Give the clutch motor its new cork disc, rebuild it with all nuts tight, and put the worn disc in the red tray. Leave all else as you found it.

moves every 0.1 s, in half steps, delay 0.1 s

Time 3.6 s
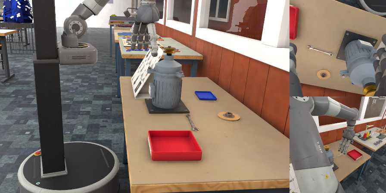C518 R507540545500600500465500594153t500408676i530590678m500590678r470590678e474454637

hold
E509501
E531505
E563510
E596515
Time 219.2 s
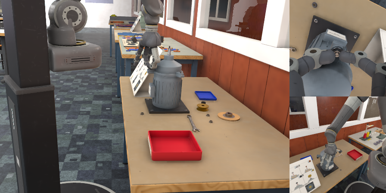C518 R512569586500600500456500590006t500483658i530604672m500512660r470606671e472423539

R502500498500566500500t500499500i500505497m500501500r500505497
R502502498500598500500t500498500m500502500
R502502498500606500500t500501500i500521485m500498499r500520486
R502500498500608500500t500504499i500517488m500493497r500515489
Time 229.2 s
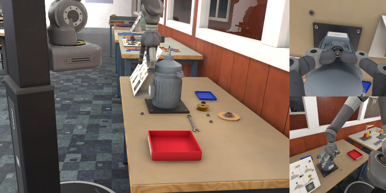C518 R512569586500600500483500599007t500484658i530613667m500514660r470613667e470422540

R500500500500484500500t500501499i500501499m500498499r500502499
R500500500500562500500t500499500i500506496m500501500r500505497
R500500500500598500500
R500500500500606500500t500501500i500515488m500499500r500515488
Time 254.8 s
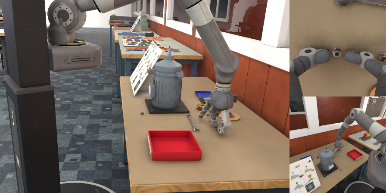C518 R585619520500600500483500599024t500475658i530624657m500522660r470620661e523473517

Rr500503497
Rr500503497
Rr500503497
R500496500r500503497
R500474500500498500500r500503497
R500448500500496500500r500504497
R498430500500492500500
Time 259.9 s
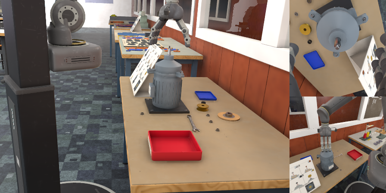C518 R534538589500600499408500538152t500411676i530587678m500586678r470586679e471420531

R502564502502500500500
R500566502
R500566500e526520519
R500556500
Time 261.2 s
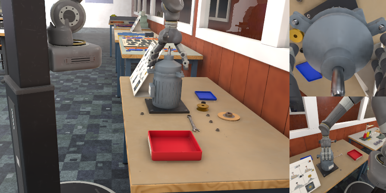C518 R535564589500600500408500538151t500412676i530587678m500586678r470586679e483428537

Rt500508500i500489500m500490500r500489500
Rt500506500i500489500m500490500r500488500
Rt500494500i500489500m500502500r500489500
Rt500500501i500501500m500499500r500501500
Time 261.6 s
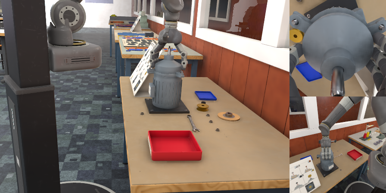C518 R535564589500600500408500538127t500424676i530570678m500574678r470570678e483428537

Rt500513503i500499501m500494501r500500501
Rt500526504i500492502m500486502r500493502
Rt500531501i500484501m500481501r500485501
Ri500483500m500479501
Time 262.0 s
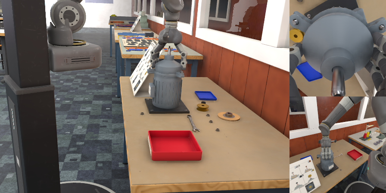C518 R535564589500600500408500538126t500425677i530569679m500574678r470567679e483428537

Rm500478501
R498500502m500479501
hold
Rm500481501
R500494500
R500488500
R500478500
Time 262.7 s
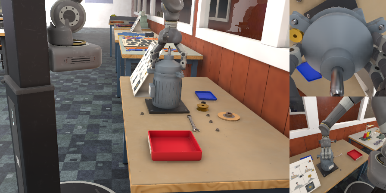C518 R535564589500600500408500538124t500425676i530567678m500572678r470565679e483428537

R502470500
R502454498
R500440498
R500432498
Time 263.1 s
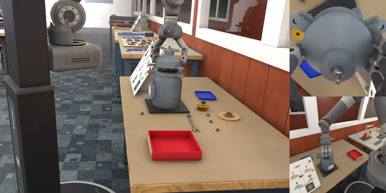C518 R535556589500600500408500538124t500425676i530567678m500572678r470565679e480426535

R498432500
R500432500
R500432500
R500434498
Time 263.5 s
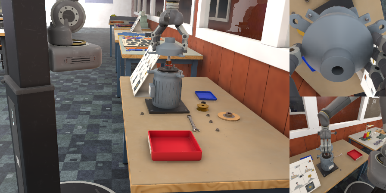C518 R535541589500600500408500538124t500425676i530567678m500572678r470565679e473422532

R500438500
R500454500
R500478500
hold
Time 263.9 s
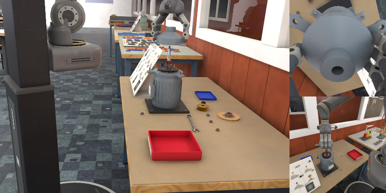C518 R535530589500600500408500538124t500425676i530567678m500572678r470565679e468419530

hold
hold
hold
R499478494500502500500
R498460484
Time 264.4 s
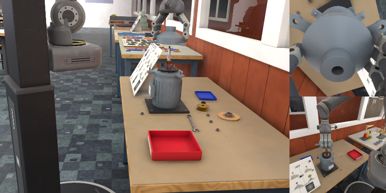C518 R535530589500600500408500538124t500425676i530567678m500572678r470565679e468419530

R497464468500502500500
R497480451500504500500
R496500431500504500500
R494514417500504500500
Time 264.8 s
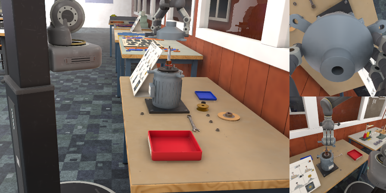C518 R534524580500600500408500540124t500425676i530567678m500572678r470565679e462416526

R492526411500506500500
R492536411500508500500
R492540413500506500500
R492542415500506500500
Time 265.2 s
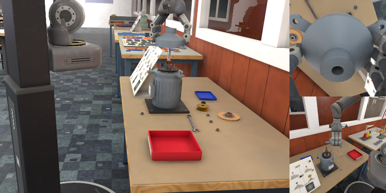C518 R533532561500600501410500545124t500425676i530567678m500572678r470565679e456414522

R494550419500508500500
R495558427498506500500
R496568437498506500500
R495576447500508500500
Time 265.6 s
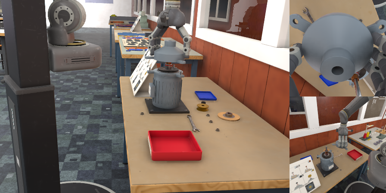C518 R531544544501600501413500549124t500425676i530567678m500572678r470565679e456414519

R496584461500508500500
R496588474500506500500
R497592488500506500500
R500592496500506500500
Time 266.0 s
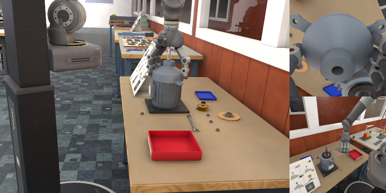C518 R531561536500600501415499553124t500425676i530567678m500572678r470565679e468418518

R500592500500506500500
R500594500500506498500
R498594502500506498500
R498592502500506500500
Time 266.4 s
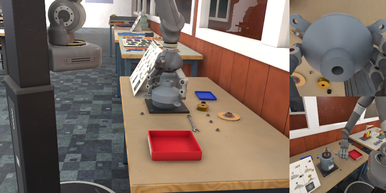C518 R531586535500600502418499558124t500425676i530567678m500572678r470565679e486427520

R500588502500504500500
R500582500500504498500
R500564500
R500546500
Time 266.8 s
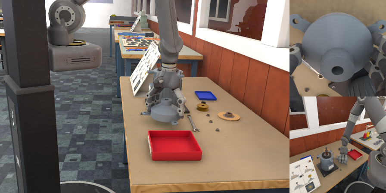C518 R531604535500600502420499560124t500425676i530567678m500572678r470565679e502441524

R500528500
R500518502t500522502i500489501m500485502r500492500
R500508502t500507501i500496500m500495501r500497500
Rt500499500i500501500m500501500r500501500
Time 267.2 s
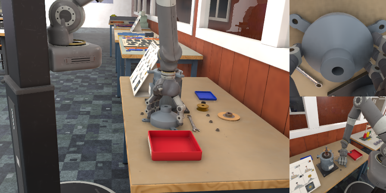C518 R531612536501600502420500560125t500425676i530567678m500572678r470565679e507447526

R498502500t500498500i500502500m500502500r500502500
Rt500497500i500503500m500503500r500503500
Rt500497500i500504500m500504500r500504500
Rt500491500i500512500m500510500r500513500
Rt500494501i500516500m500512500r500517500
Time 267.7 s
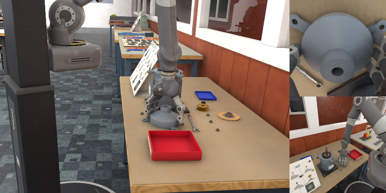C518 R531612536501600502420500560131t500421676i530570678m500575678r470568679e508447526

Rm500508500r500515499
Rt500495500
Rt500496500i500502500
Rt500497500
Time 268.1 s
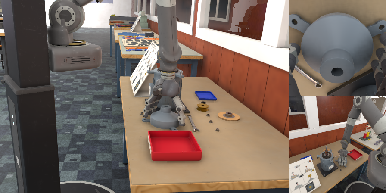C518 R530612536501600502420500560150t500414676i530586678m500587678r470586678e508447526

Rt500499500
hold
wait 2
R500474500
R500448500
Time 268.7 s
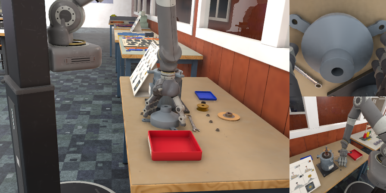C518 R531612536501600502420500560153t500411676i530587678m500587678r470586678e508447526

R500432500
R500432500
R500456498
R500486500
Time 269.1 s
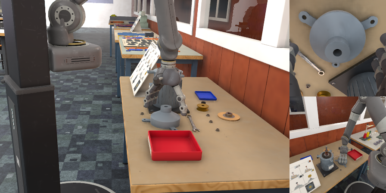C518 R531599536501600502420500560153t500411676i530587678m500587678r470586678e498437523

hold
hold
hold
Ri500506498r500507498
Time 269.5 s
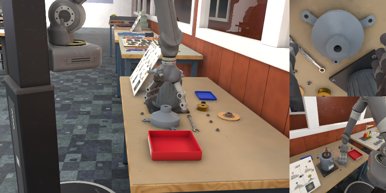C518 R531597536501600502420500560153t500411676i530587678m500587678r470586678e497436522

Rt500498500i500519492m500501500r500515494
Rt500497500i500525488m500503500r500527487
Rt500497500i500526485r500527485
Ri500518488r500523485
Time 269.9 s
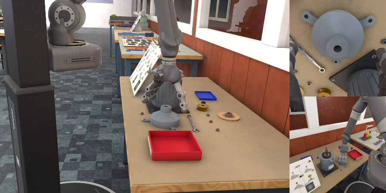C518 R531597536501600502420500560153t500409676i530602672m500588678r470600673e497436522

Ri500512492r500514489
Ri500507495
Ri500505496
R500498500t500504500m500495500
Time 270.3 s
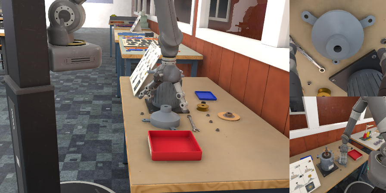C518 R531597536501600502420500560153t500407676i530623659m500590678r470623658e497436522

R500490500t500512500m500487501e491492507
R500480500m500487500e483486506
R500470502t500510499m500488500e478480500
R500464504t500508499m500489499e472478495
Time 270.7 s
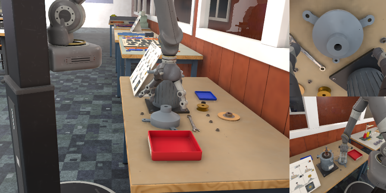C518 R531595536501600502420500560139t500417677i530622660m500579679r470624657e495434523

R499460506t500507500m500489500e468476495
R499456508t500507500m500488500e464476495
R501452512t500507500m500487500e462474496
R502450516t500508499m500488500e462476500
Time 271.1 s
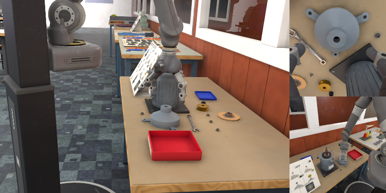C518 R531586537501600502420500560117t500425676i530622660m500566678r470624657e488428522

R502450520498500502500t500508499m500488500e464478503
R502452522t500509500m500488499e466480503
R502456526t500509500m500488494
R503458530t500510500m500488489
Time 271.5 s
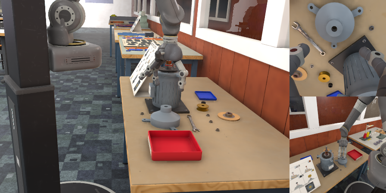C518 R531575541500600501420500560094t500434676i530622660m500551678r470624657e479423522

R503458532t500510500m500487484
R503460536t500510500m500493490
R502464538t500510500m500496493
R504468541t500511493m500498497
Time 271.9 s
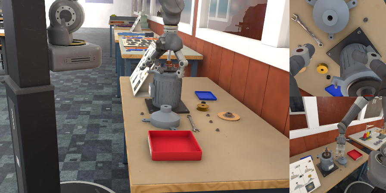C518 R531565548500600501420500560067t500444676i530622660m500535663r470624657e473420523

R504470543t500512489
R504470543t500512485
R504470545t500510489m500499500
R504472545t500505499i500502498m500495498r500499502
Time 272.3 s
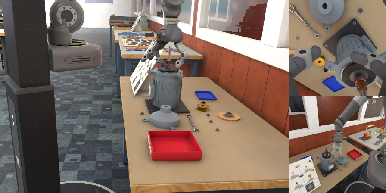C518 R532559557500600501420500560053t500457669i530622660m500533660r470624657e470419525

R504474547t500495505i500503497m500500499r500500501
R504472545t500498500m500501500
R502472544t500502495m500502501
R504472545t500504497i500502498m500496499r500498502
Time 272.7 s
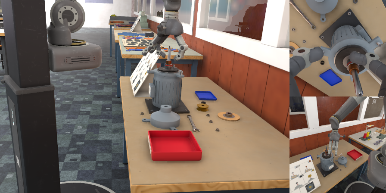C518 R533552568500600501420500560048t500461665i530621660m500532659r470625657e469419528

R504474547t500500499i500504497m500501501r500501499
R504474545498500502500t500500499m500499500r500501499
R502474542t500501497m500503501
R504474541
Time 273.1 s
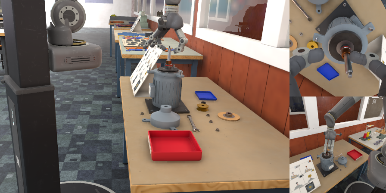C518 R534546578500600500420500560045t500464661i530623659m500531660r470624658e469419531

R503476536
R503480530r500502498
R502484526
R502488520
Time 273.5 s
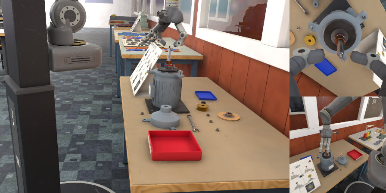C518 R534540586500600500420500560045t500465658i530625657m500533660r470623658e469420533

R501494510
hold
hold
R500520500
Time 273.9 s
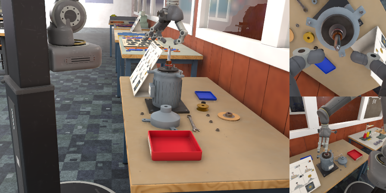C518 R535539589500600500420500560045t500465658i530625657m500533660r470623659e470420534

R500540500
R500556500
R500562500
R500564500
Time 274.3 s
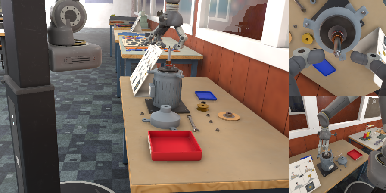C518 R535547589499600500420500560045t500465658i530625657m500533660r470623659e473422536

R500560500
R500550500
R500538500
R498528498
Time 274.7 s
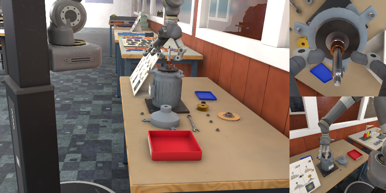C518 R535559589499600499420500560045t500465658i530625657m500533660r470623659e479426539

R500520500
R500510500
hold
hold
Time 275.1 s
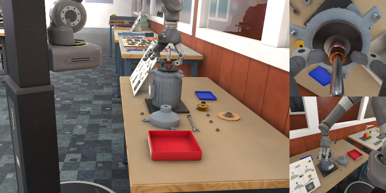C518 R535565589499600500420500560045t500465658i530625657m500533660r470623659e482428540

Rt500506500m500496500r500502498
R500500500t500514500m500488500
Rm500488500
Rt500511500m500488500
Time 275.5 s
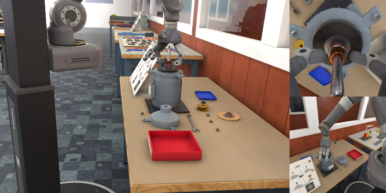C518 R535564589500600500420500560037t500469658i530625657m500529660r470622659e482428540

Rt500498499m500498499
Rt500498498i500496504m500496497r500500499
R498502502t500499497i500494505m500496496r500499501
R500500500500500498500t500503498i500494505m500494497r500498501
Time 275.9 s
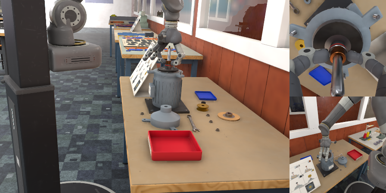C518 R535564589500600500420500560029t500473659i530624657m500525661r470621660e481428540

R500498498m500495499
R500498498i500496503m500496500r500499500
R500498500t500504499i500495504r500495504
R500498500t500505498i500494504m500494498r500494505
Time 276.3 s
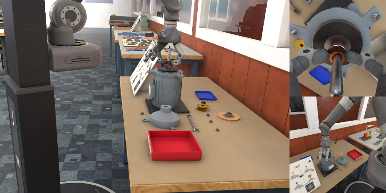C518 R535564589500600500420500560027t500473658i530618662m500523659r470619662e481428540

Ri500495504m500493497r500493505
Rt500506498i500496503m500492497r500495504
Ri500495503m500491497r500496503
R500498500t500507497i500497502m500490496r500495503
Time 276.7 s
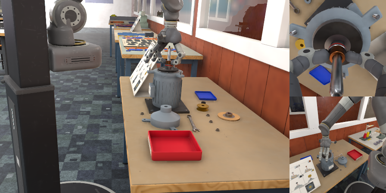C518 R535564589500600500420500560027t500473658i530612667m500523660r470612667e481428540

R500494500i500497502m500489496r500498501
R500488500t500508497i500496502m500488495r500498501
R500478500t500509496r500496502
R500470500i500496502m500487494r500494503
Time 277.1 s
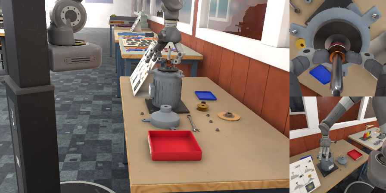C518 R535563589500600500420500560027t500473658i530608670m500523661r470608669e480427540

R500458500t500510495i500494503m500486493r500494503
R500450500i500493504m500485492r500493504
R500448498
R500448498i500495503m500484492r500494503
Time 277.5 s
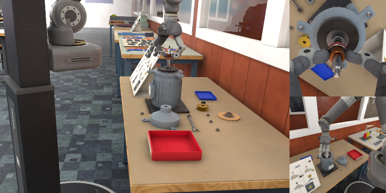C518 R535554589501600500420500560027t500473658i530601673m500523661r470602673e476424537

R500448500
R498448500
R500450500
R500458500
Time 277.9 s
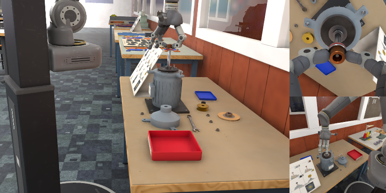C518 R534542589501600500420501560027t500473658i530596676m500523661r470596676e470421534

R500476500
R500492500
hold
hold
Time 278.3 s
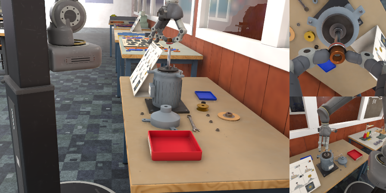C518 R534537589501600500420500560027t500473658i530596676m500523661r470596676e468420533

R505490492t500508496i500499500m500487494r500498501
R514482483t500507497m500489495
R527486464500504500500t500506497m500491496
R539498449500506500500t500505497i500499500m500492496
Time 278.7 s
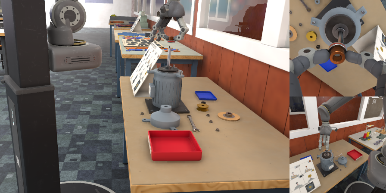C518 R537534586501600500420501561027t500473658i530595676m500523661r470595676e468419532

R552512435500510500500t500505498m500493497
R560522423500512500500t500504498i500501500r500501500
R562528419500514500500i500502499m500494497r500502499
R564530420500514500500i500504498r500503498
